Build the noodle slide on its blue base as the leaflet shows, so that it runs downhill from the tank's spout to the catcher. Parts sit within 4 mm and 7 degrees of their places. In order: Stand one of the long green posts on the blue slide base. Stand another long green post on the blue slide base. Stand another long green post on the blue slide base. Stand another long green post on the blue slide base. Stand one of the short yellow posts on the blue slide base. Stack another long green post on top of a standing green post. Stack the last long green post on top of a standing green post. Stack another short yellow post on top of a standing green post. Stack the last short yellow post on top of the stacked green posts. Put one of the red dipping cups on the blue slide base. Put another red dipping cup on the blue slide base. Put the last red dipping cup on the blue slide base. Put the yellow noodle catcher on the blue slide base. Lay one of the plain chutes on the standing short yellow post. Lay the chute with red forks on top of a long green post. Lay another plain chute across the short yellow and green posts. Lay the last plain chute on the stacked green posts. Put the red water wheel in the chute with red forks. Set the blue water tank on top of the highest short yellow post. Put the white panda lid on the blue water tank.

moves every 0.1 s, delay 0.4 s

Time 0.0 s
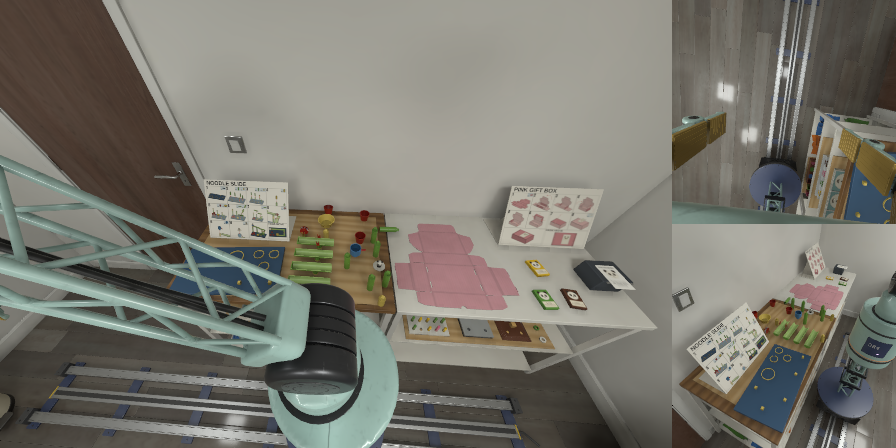C545 R281646286500600500506500600176e373488285 E414545

hold
B497500497
B490500488
B480500476
B469500464
B459499454
B450497445
B443494437
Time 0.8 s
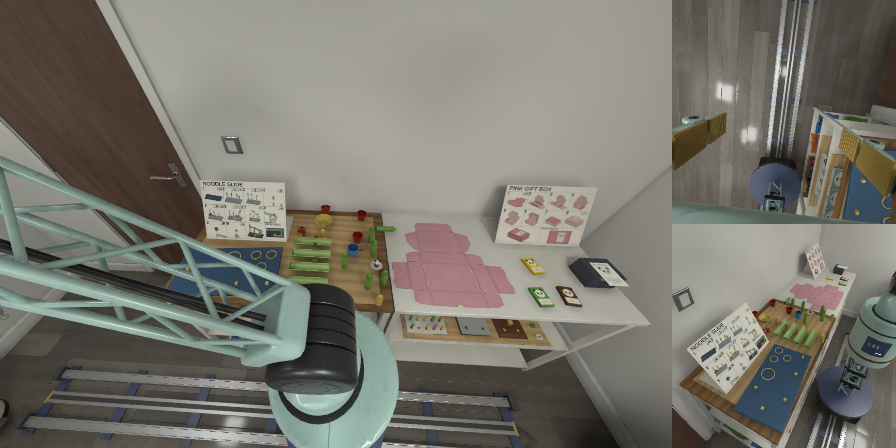C545 R281647286500600500506500600176e372489284 E414545

B438491431
B435487427
B433483424
B434480423
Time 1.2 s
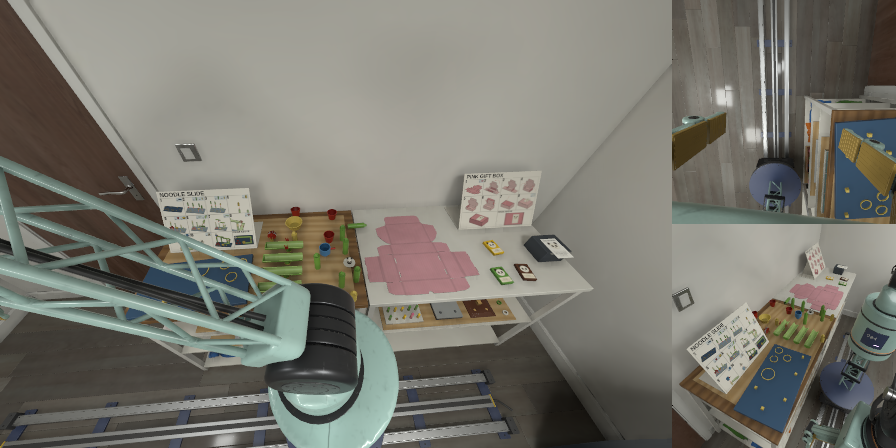C545 R281647286501600500507500600176e370489281 E414545

B437477425
B442474430
B448474435
B456475443
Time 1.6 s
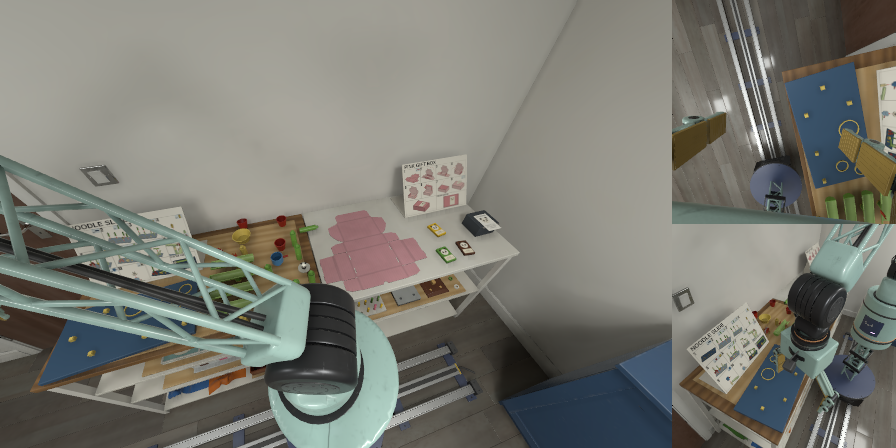C545 R281647286501600500507500600176e373489285 E414545

B465477452
B473481462
B481486472
B490492485
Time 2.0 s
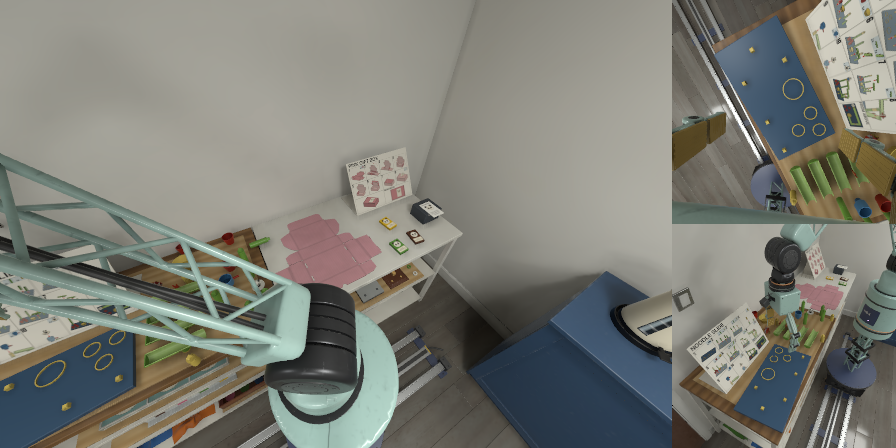C545 R281646286500600499507501600176e370489281 E414545

hold
hold
hold
hold
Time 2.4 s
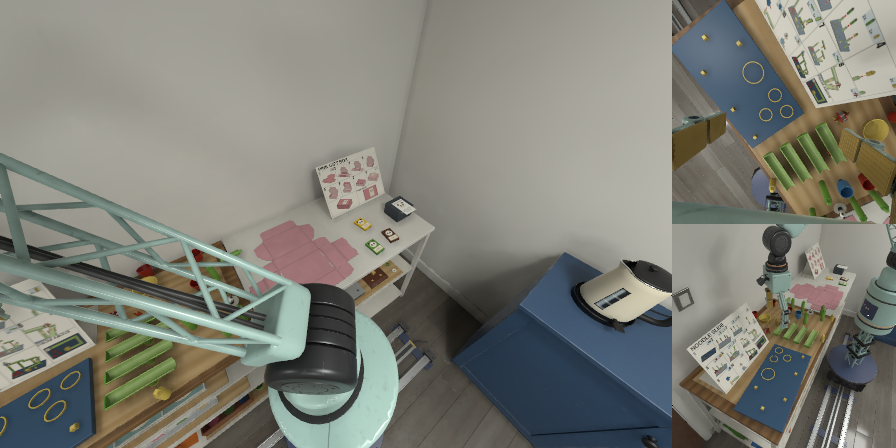C545 R281646286500600498507502600176e372488284 E414545

hold
hold
R500501500
R500504500e500504500
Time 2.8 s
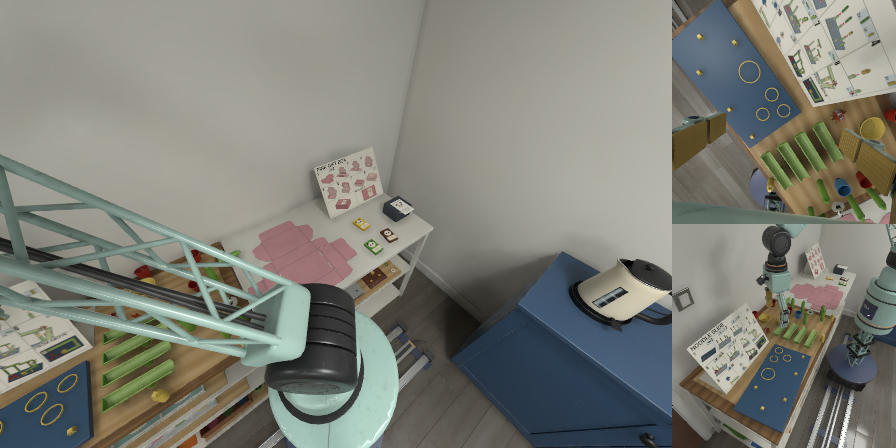C545 R281646286500600500506500600176e373488285 E414545

R500509500e500509500
R500515500e500515500
R500519500e500519500
R500523500e499522500
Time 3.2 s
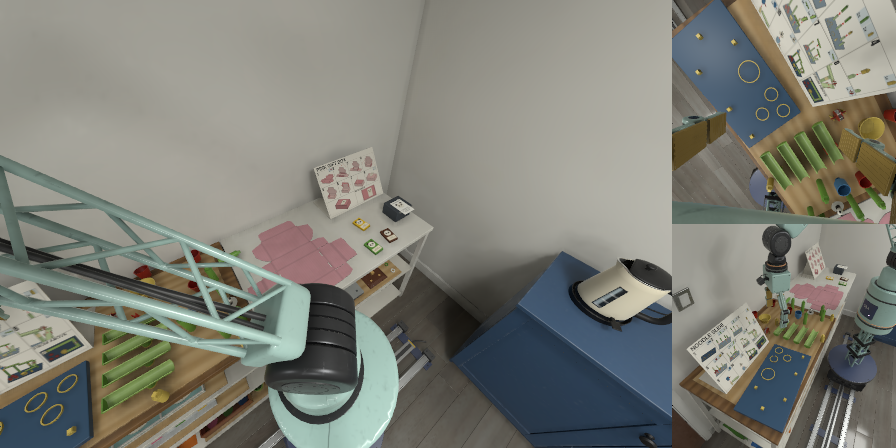C545 R281647286500600500506500600176e373488285 E414545

R500526500e498523500
R500524500e499522500
R500521500e500521500
R500520500e501520500
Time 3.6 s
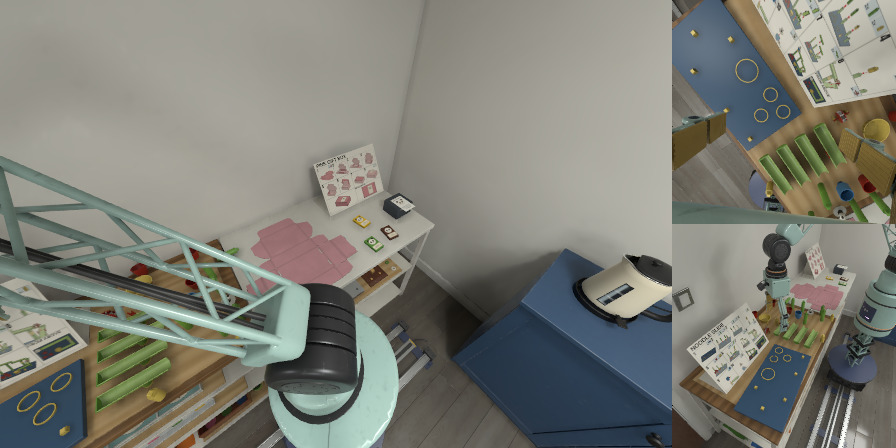C545 R281647286500600500506500600176e373488285 E414545

R500521500e500521500
R500522500e500522500
R500522500e500522500
R500521500e500521500
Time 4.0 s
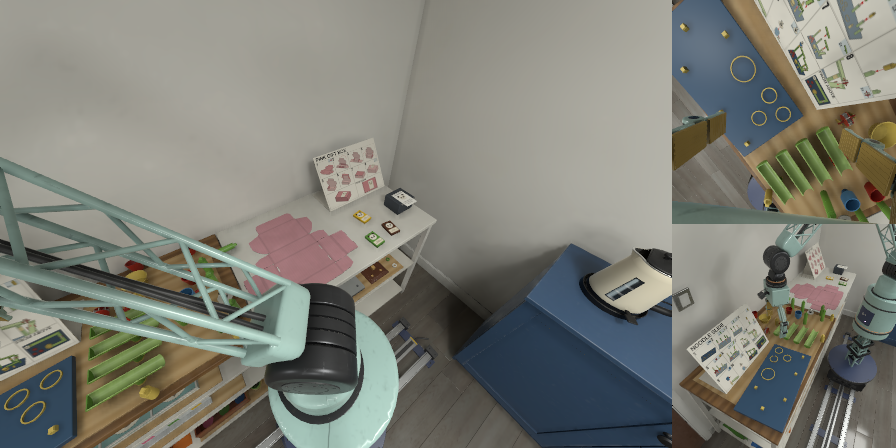C545 R281648286500600500506500600176e372488285 E414545

R500520500e501520500
R500520500e500521500
R500520500e500521500
R500521500e500521500
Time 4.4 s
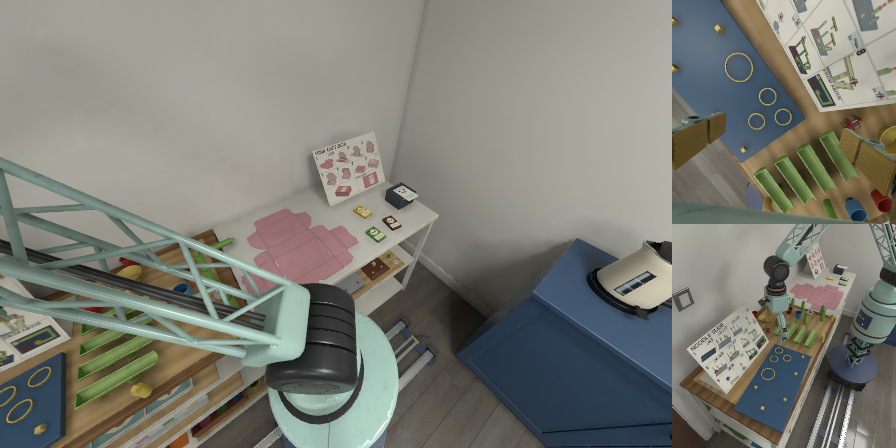C545 R281648286500600500506500600176e372488285 E414545

R500521500e500521500
R500522500e500521500
R500522500e500521500
R500520500e500521500
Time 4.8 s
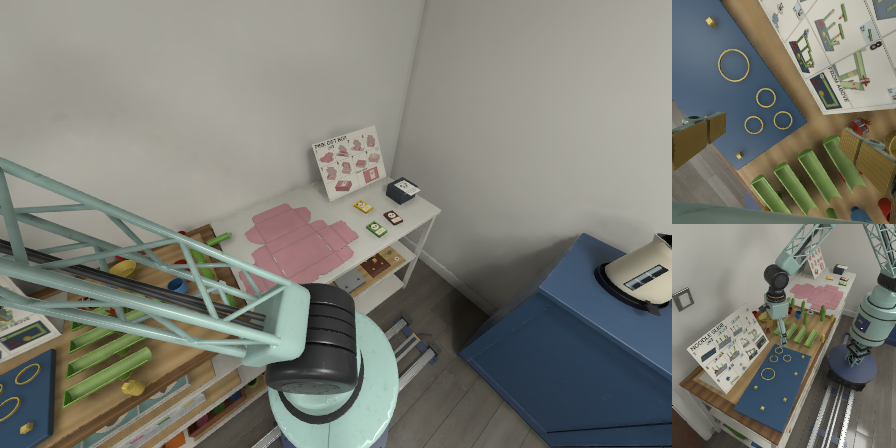C545 R281648286500600500506500600176e372488285 E414545

R500520500e501521500
R500521500e501522500
R500523500e500523500
R500522500e500522500
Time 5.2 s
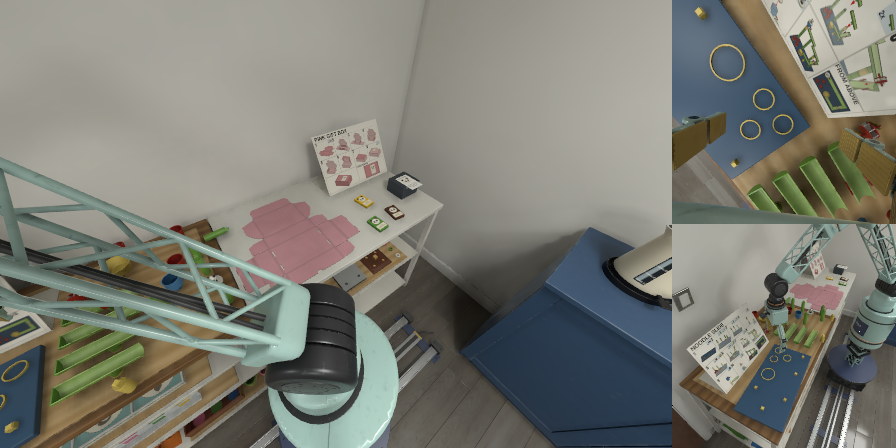C545 R281648286500600500506500600176e372488285 E414545

R500518500e501520500
R500513500e503517500
R500508500e502511500
R500504500
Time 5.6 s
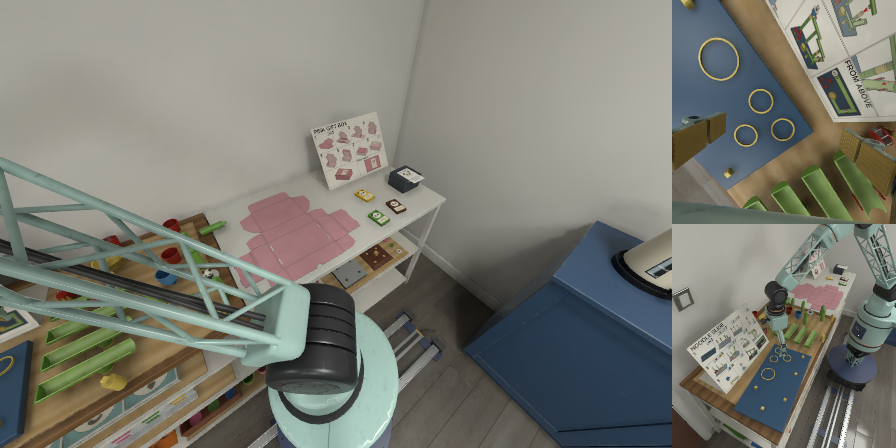C545 R281648286500600500506500600176e372488285 E414545

hold
hold
hold
hold
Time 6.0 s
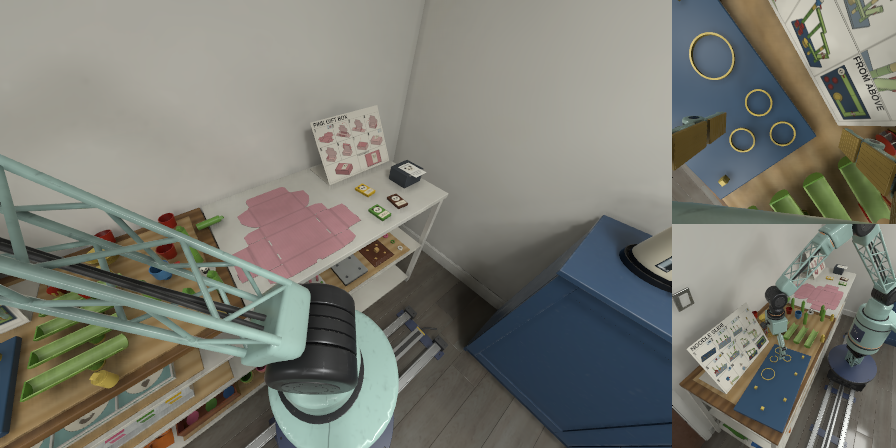C545 R281646286500600500506500600176e373488285 E414545

E503500
E518499
E545499
E579498
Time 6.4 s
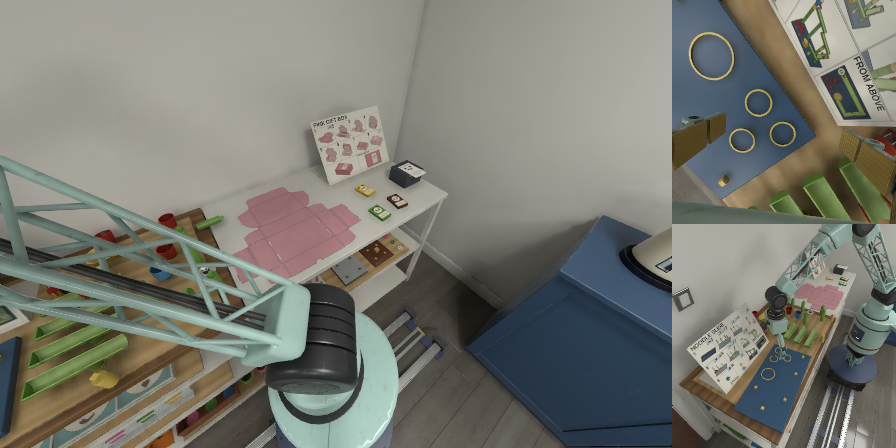C545 R281646286500600500506500600176e373488285 E414545

E611497
E635496
E648495
E648496
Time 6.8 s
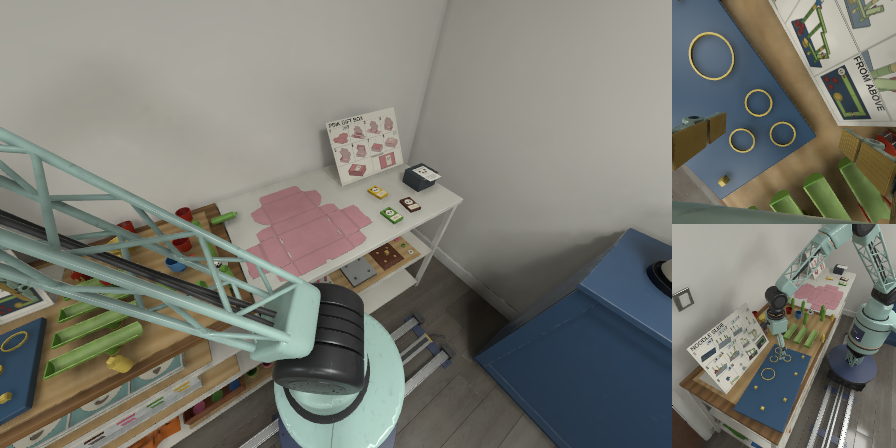C545 R287646308500600500516500599176e379488297 E420545

E636496
E611497
E578498
hold
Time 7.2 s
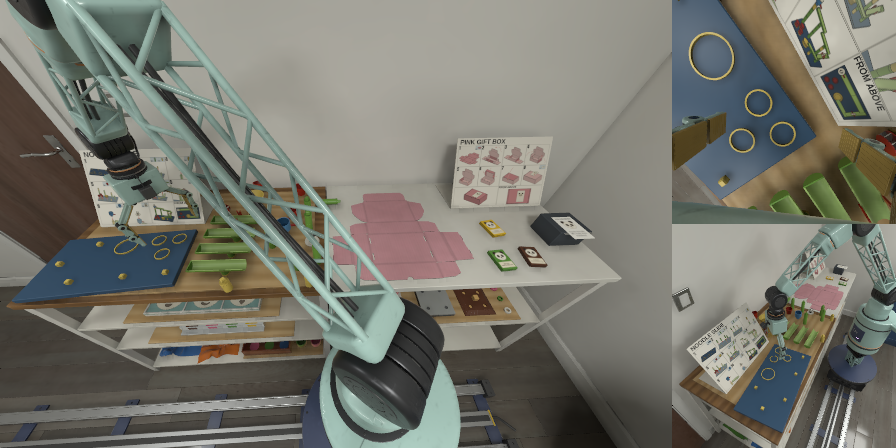C544 R361647409500600500566500575176e433489351 E451544

hold
hold
hold
hold
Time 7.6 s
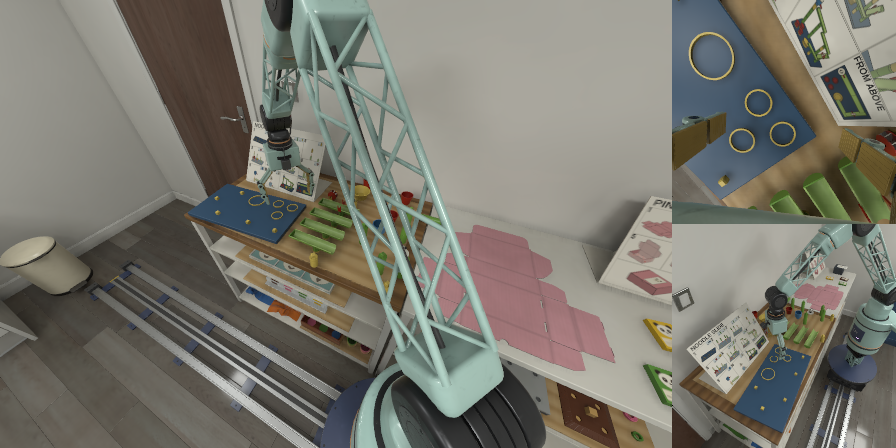C543 R449647450500600500591500541176e490489368 E476543

hold
hold
R503492501501499501460
R509484502501498503460
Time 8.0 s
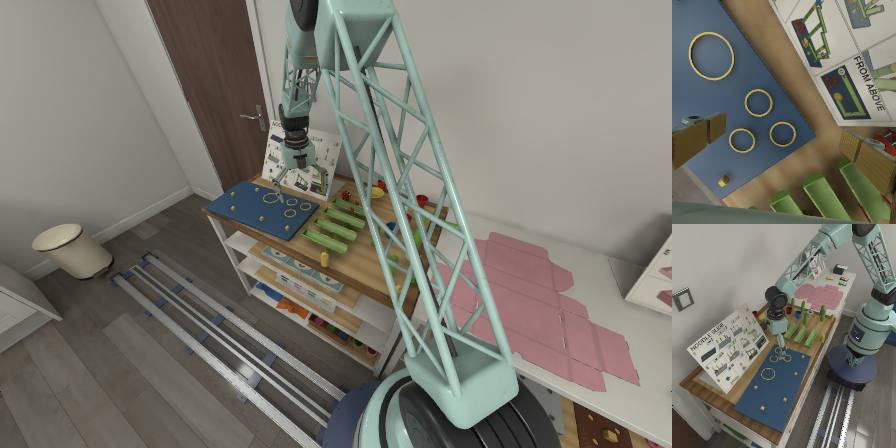C543 R464647453500600500594500534176e500489368 E480543

R521480502502496504460
R533485503503495505460
R544490503504494507460
R552495505504494508460
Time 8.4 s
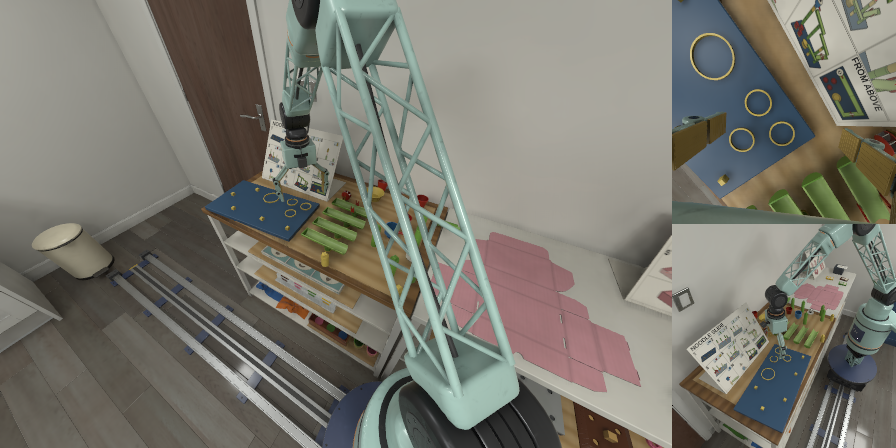C543 R465645454499600501594501535176e500488367 E480543

R555498506504494507460
R555499507505494507460
R555499507506494507460
R556499506506494507460
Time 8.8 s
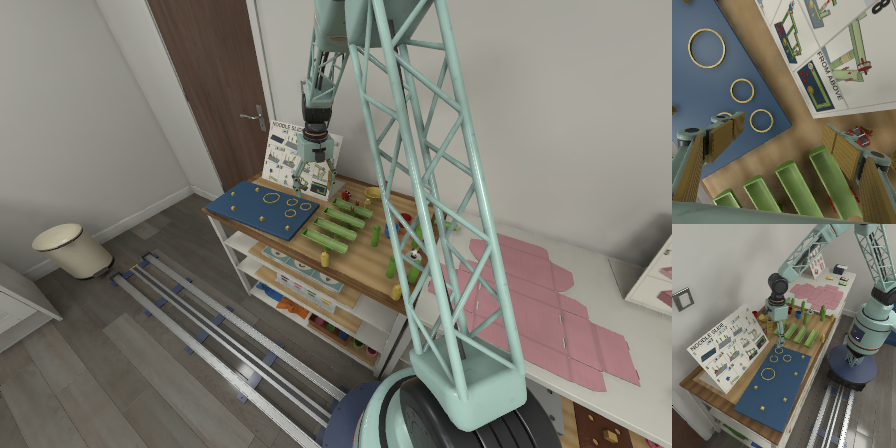C543 R480639455490599505590506543123e512481364 E480543

R555499505506494507473
R555498503506494507500
R555499502507493507500
R555499499507493507500
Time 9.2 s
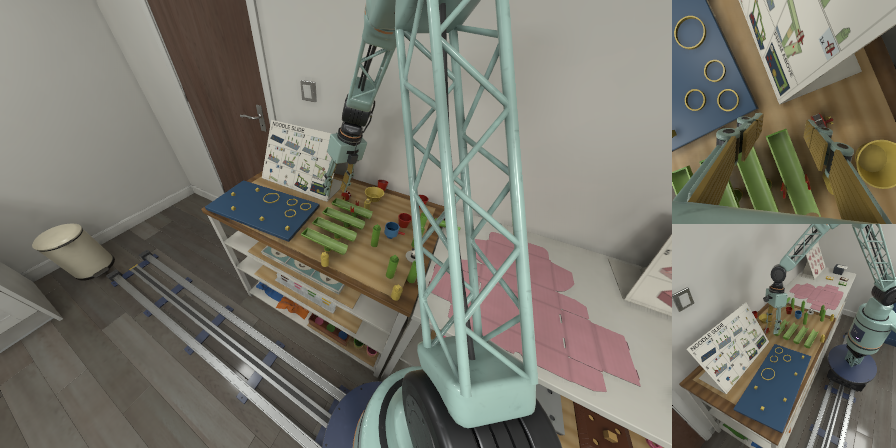C543 R503639458478597512585513551066e530476363 E480543

R555500497507494507500
R554500495508494508500
R554499492508494508500
R554499489508494507500
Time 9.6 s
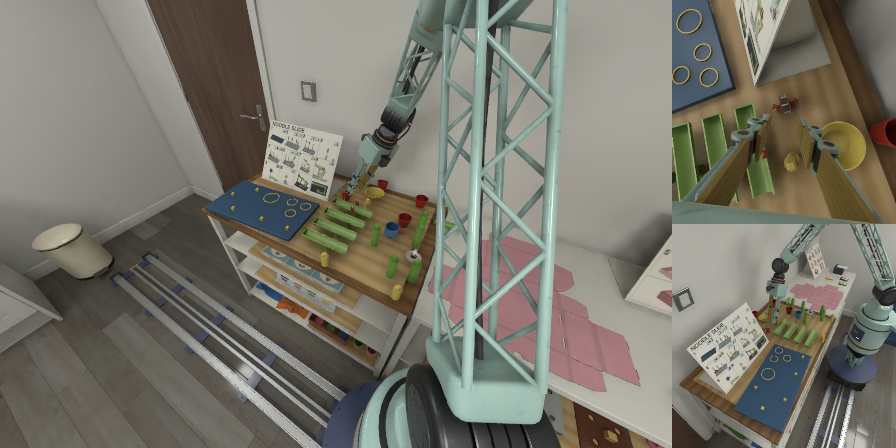C543 R526638459466592518578517561046e548475362 E480543

R553499485508494507500
R552499484508495507500
R552499482508495507500
R550500479508495507500
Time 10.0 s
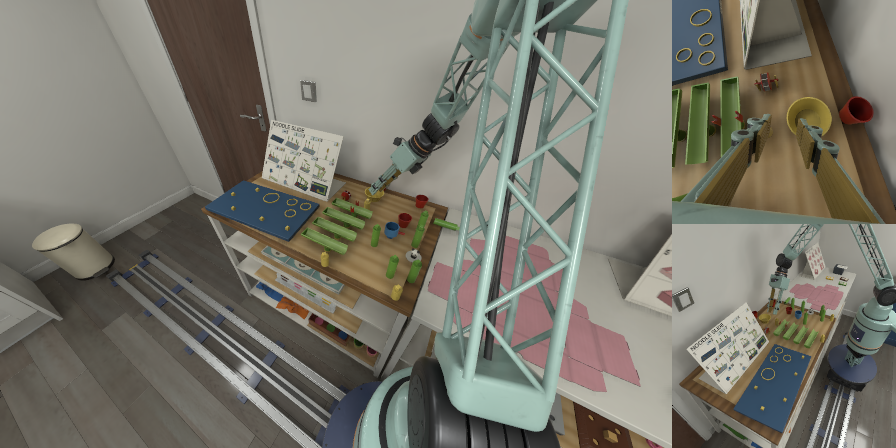C543 R546638457455586524571518568046e568476361 E480543

R550500477508495506500
R549499476508495506500
R549499474508495506500
R549500474508495506500
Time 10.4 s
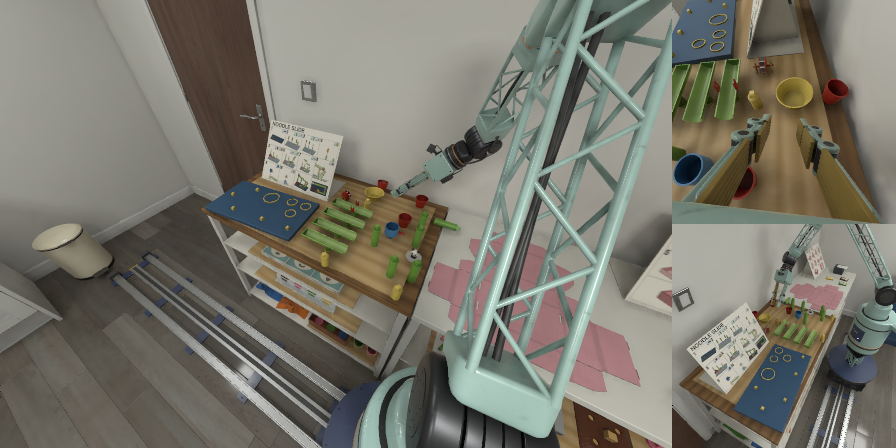C543 R572637449443576531562516577046e588479358 E480543

R548501474508495506500
R547505475508495506500
R543510477508496505500
R537516481507497504500
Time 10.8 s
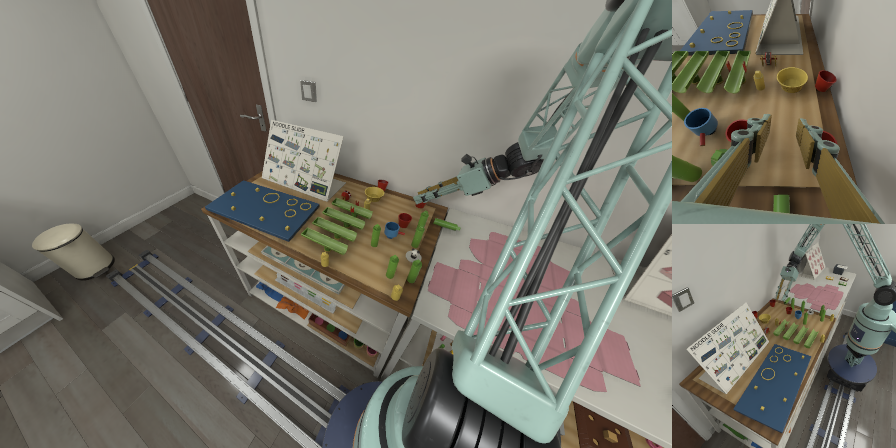C543 R593637439434566536556511582046e607483353 E480543

R526521486505497503500
R516523491504497503500
R507519495503498502500
R503514497502499501500
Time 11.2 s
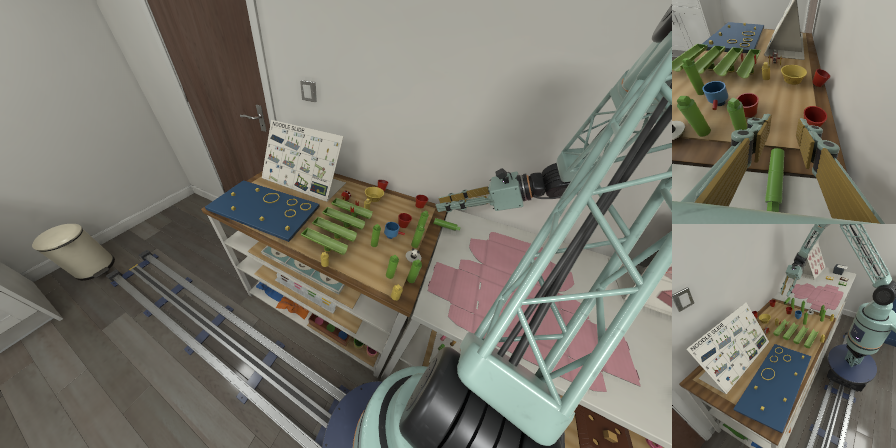C543 R612639428427556540550504586046e627492348 E480543

R500507499
hold
hold
hold
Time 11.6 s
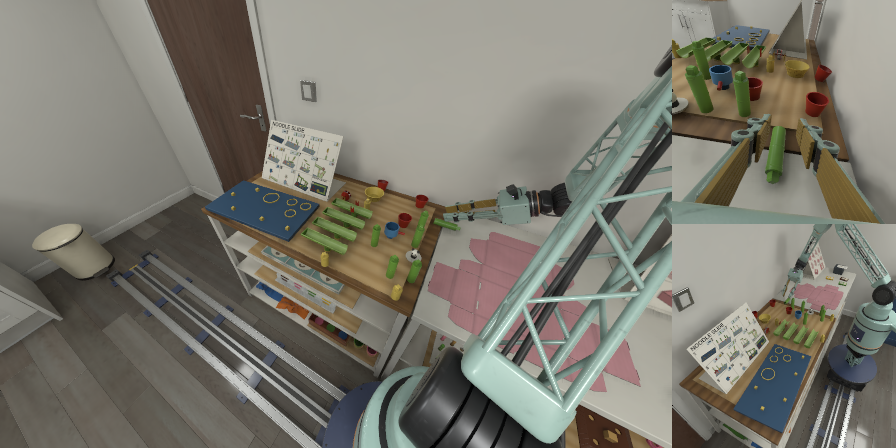C543 R618647425423550541547501588046e639503349 E480543

hold
hold
hold
R499500501
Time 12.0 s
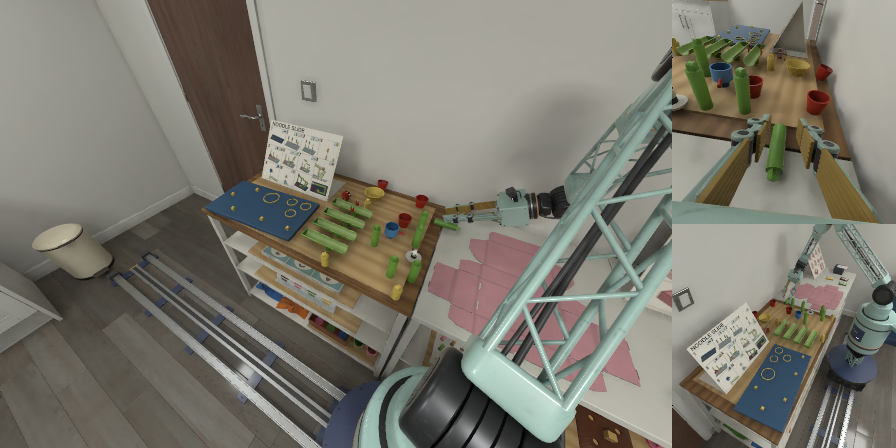C543 R618649425423550541547500588046e640504350 E480543

hold
hold
hold
R503504495500501500500
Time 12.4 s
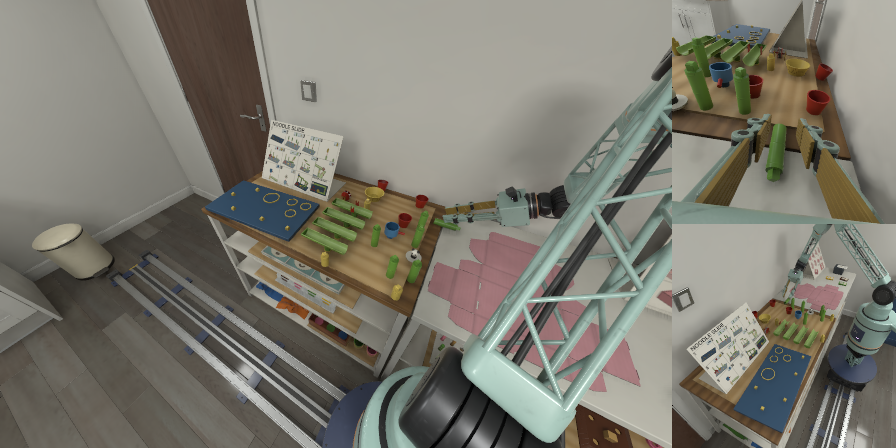C543 R618649425423550541547500588046e640504350 E480543

R505508490500502500500
R504514492
R501519497
R500518500
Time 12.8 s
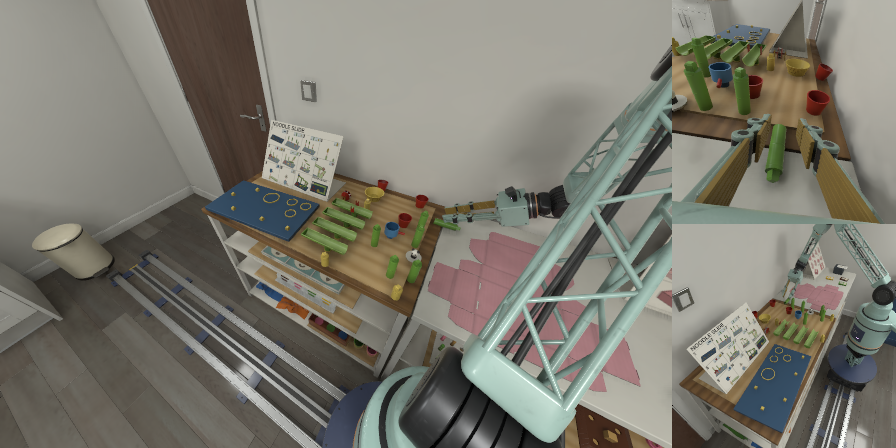C543 R618649425424550541547500588046e640504350 E480543

R500512500
R500506500
hold
hold
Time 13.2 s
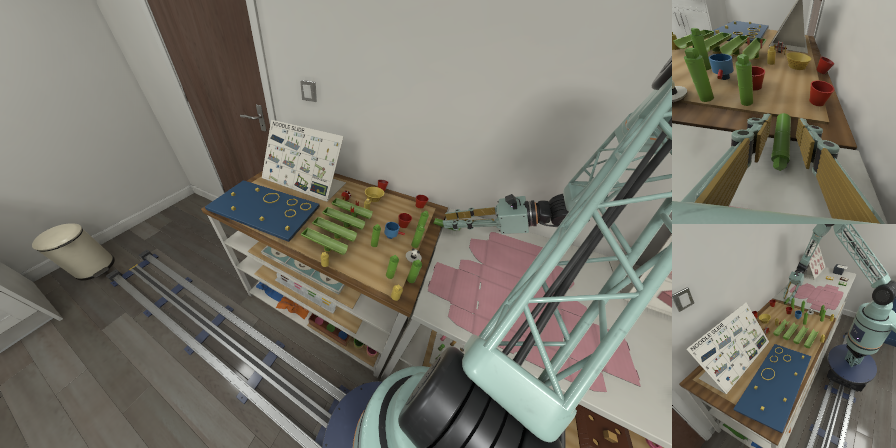C543 R619655422424550542549500587046e643507349 E480543

R500500500500500499475
hold
hold
hold
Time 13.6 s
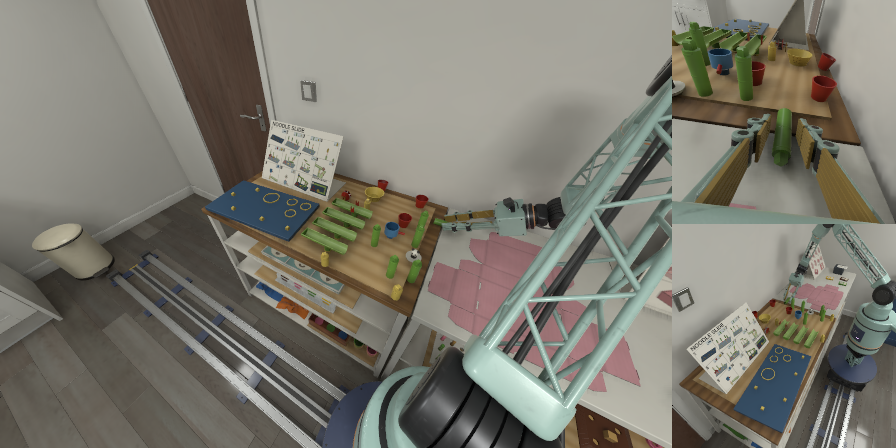C543 R619657422424550542548500587046e645510351 E480543

hold
hold
R500496500
R500491500
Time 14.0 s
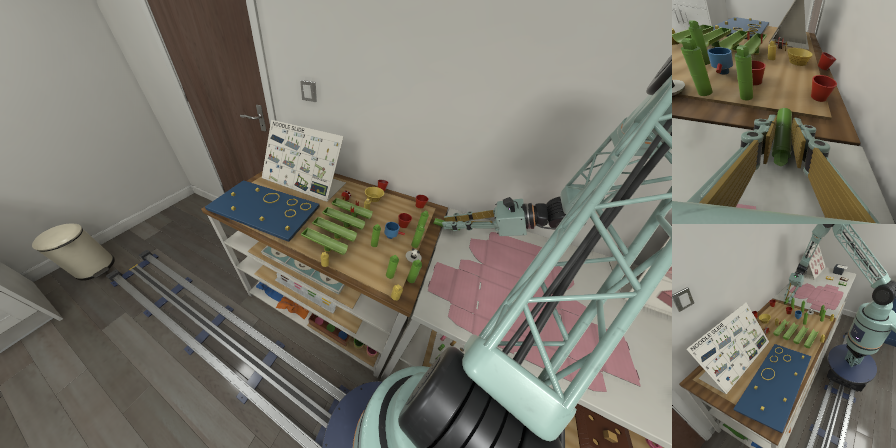C543 R619658422424550542548500587027e644509351 E480543

R499483500
R499474500499499499500
R496464501498497497500
R491456502496496493500
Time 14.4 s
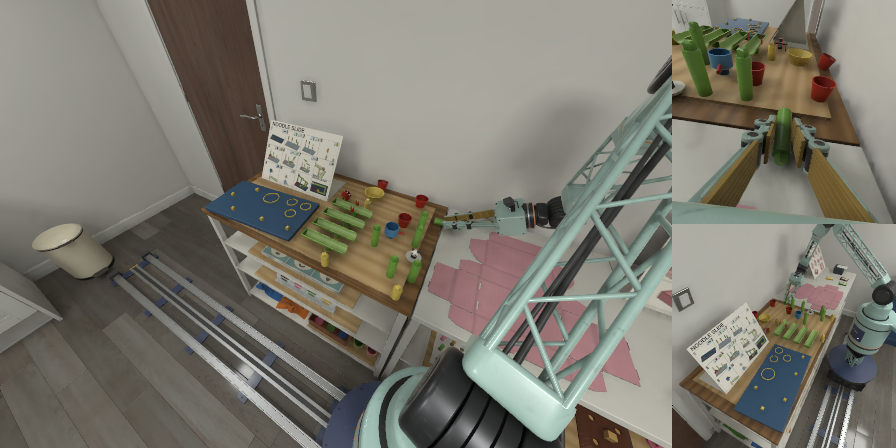C543 R619656422424550542549500587027e644509351 E480543

R480456504494495489500
R467459504494494488500
R457468505494493488500
R451477505494493488500
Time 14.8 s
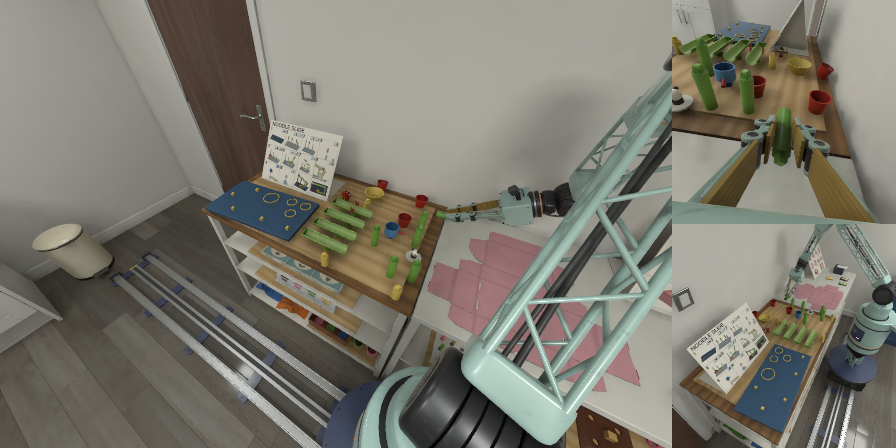C543 R618644422425554540547500588027e638500347 E480543

R448485505495494488500
R446491505495494488500
R445495504495494488500
R445498504496494487500
